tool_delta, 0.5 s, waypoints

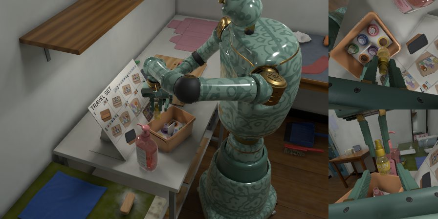R -41 953 1188, -12 -1 -99, -99 0 12, 55. L -47 916 1141, 1 100 -1, -100 1 7, 22. Base. Camera 1898, -1 63 78, 100 2 0

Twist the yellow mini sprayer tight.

R499501549500500500500 L500501495500500397490 B500500500
